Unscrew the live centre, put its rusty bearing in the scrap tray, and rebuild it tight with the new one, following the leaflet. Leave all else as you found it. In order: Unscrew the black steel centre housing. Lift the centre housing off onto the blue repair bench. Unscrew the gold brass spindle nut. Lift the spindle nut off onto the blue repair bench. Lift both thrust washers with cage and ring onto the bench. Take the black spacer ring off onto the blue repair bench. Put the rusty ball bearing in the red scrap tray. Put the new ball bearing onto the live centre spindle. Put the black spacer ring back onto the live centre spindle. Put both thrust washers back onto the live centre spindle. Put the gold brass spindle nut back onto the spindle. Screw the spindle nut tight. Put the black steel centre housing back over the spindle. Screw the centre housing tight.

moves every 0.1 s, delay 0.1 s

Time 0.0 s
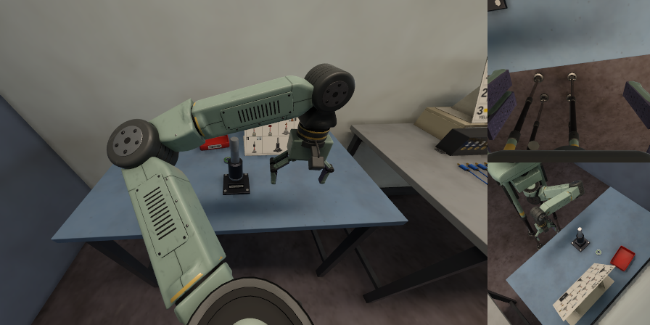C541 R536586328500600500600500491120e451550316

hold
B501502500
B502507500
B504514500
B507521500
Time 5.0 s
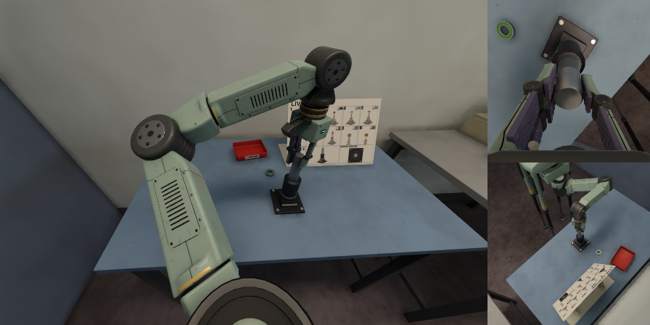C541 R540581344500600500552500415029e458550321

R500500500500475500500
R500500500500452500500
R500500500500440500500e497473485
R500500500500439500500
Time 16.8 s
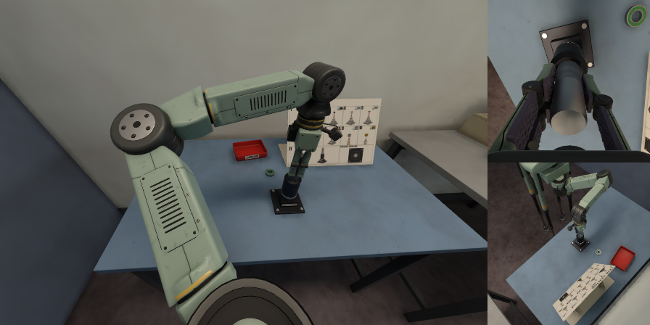C541 R540588344500600500507500600030e456543316

R499500500500440500500e500500500
R499500500500439500500e500501500
R499500499500440500500e500499499
R499500499500440500500e500500500
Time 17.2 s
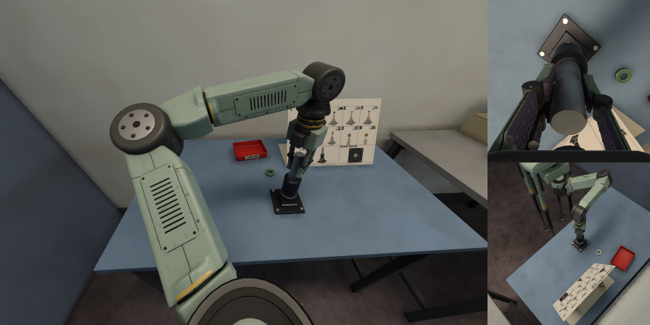C541 R540588344500600500426500567030e456543316

R499500499500439500500e500500500
R500500499500440500500e500499499
R500500499500439500500e500502501
R500500499500440500500e500500500
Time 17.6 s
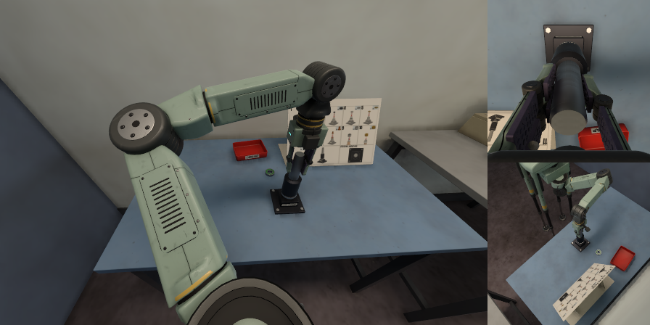C541 R540587344500600500401500484030e456542316

R500500499500440500500e500498499
R500500499500439500500e500498499
R500500499500440500500e500496498
R500500499500444500510
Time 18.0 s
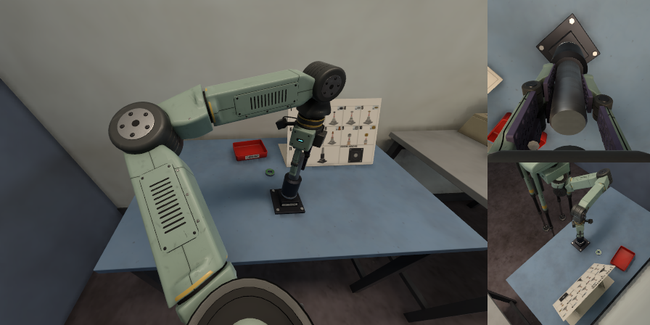C541 R540587344500600500450500413030e456542316

R500500499500463500500
R500500500500487500500
hold
hold
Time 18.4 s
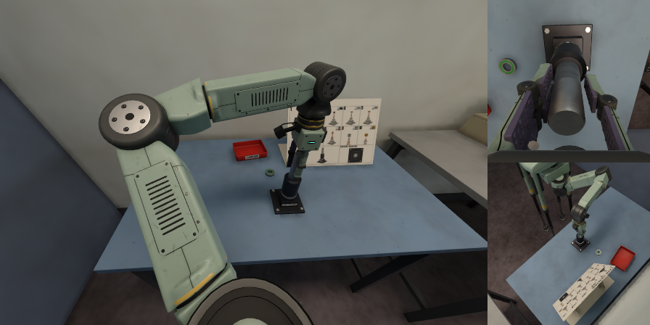C541 R540587344500600500502500400041e456538313

hold
R500500500500525500500
R500500500500550500500e499525514
R500500500500559500500
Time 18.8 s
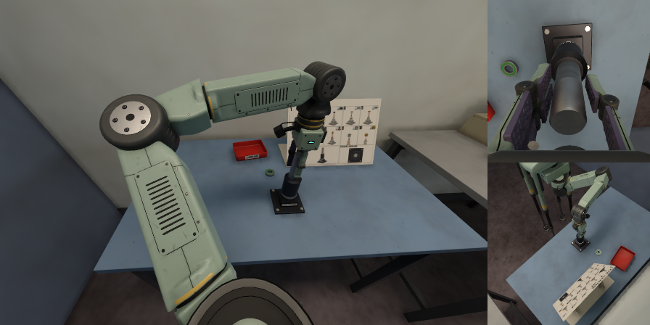C541 R540587344500600500498500400041e456539314

R500500500500561500500
R500500500500560500500
R500500500500560500500e501511506
R500500500500560500500e501501501
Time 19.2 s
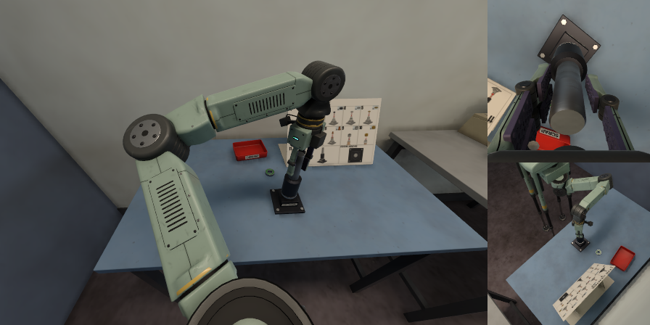C541 R540587344500600500415500447041e456550320

R500500500500560500500e500500500
R500500500500561500500e500498499
R500500501500561500500e501501501
R500500500500562500500e500499500
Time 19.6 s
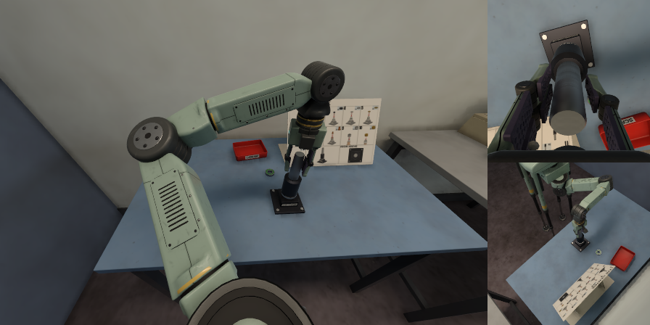C541 R540587344500600500405500531041e456551320

R501500500500561500500e500500500
R500500500500561500500e499499499
R500500500500561500500e500499499
R500500500500560500500e500502501
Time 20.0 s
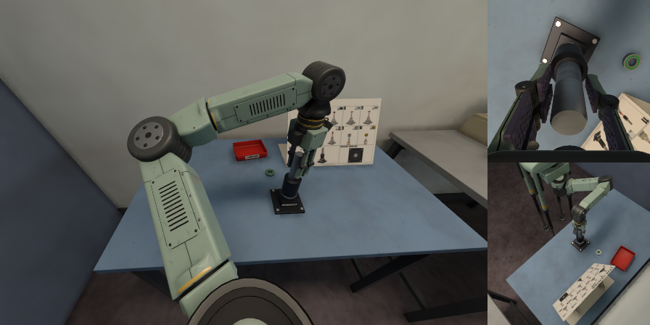C541 R540587344500600500467500594041e457551321

R500500500500560500500e500499500
R501500500500561500500e499500500
R500500500500560500500e499499499
R500500500500559500500e499499499
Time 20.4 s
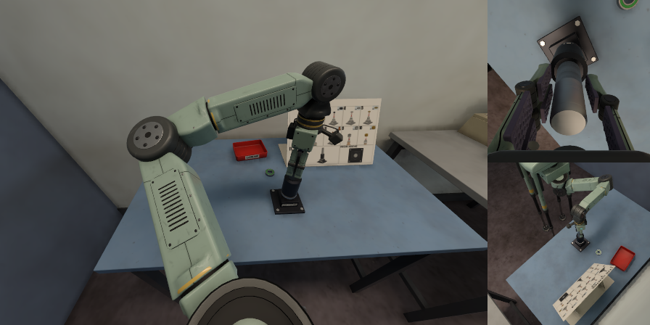C541 R540587344500600500553500585041e457551321

R500500500500561500500e500500500
R501500500500560500500e500498499
R500500500500556500460e500500500
R500500500500535500500
